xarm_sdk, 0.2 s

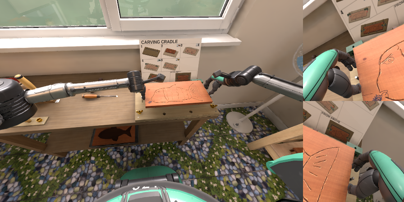R 525 -394 78, 2 13 -99, 98 -17 -1, 38, tips 10 23 124, 21 77 126, 6 74 125, -10 40 65, -22 39 58. L 533 -7 75, 3 -12 -99, -99 -15 -1, 41, tips 15 -19 125, 24 -74 125, 6 -75 126, -10 -40 66, -21 -40 59. Base. Head -6 44. Camera 141 -10 510, 61 -8 -79, -10 -99 1
right.set_servo_cartesian([525.1, -393.6, 78.1, -179.7, -7.4, 79.9])
right.set_gripper_position(337)
right.move_thumb(9.7, 22.6, 123.8)
right.move_index(20.5, 77.0, 125.7)
right.move_middle(6.3, 74.2, 125.0)
right.move_ring(-10.0, 40.1, 64.6)
right.move_little(-21.7, 39.3, 58.3)
left.set_servo_cartesian([532.7, -6.8, 75.3, -179.7, -7.1, -81.1])
left.set_gripper_position(360)
left.move_thumb(14.7, -18.5, 124.5)
left.move_index(24.0, -73.7, 125.2)
left.move_middle(6.0, -74.6, 125.8)
left.move_ring(-10.0, -40.1, 65.8)
left.move_little(-21.1, -39.5, 59.2)
base.move(0.0, 0.0, 0.0)
head.move(-6.1, 43.9)

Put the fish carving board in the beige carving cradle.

right.set_servo_cartesian([526.1, -387.5, 54.6, -180.0, -8.2, 81.0])
right.set_gripper_position(346)
right.move_thumb(14.7, 19.9, 124.5)
right.move_index(23.2, 73.7, 124.7)
right.move_ring(-10.0, 40.1, 65.4)
right.move_little(-21.2, 39.3, 57.5)
left.set_servo_cartesian([531.9, -18.2, 53.9, -179.5, -8.2, -81.3])
left.set_gripper_position(364)
left.move_thumb(28.6, -17.7, 124.4)
left.move_index(25.0, -74.5, 125.0)
left.move_ring(-10.1, -40.0, 65.8)
left.move_little(-20.8, -39.6, 59.2)
base.move(0.0, 0.1, 0.0)
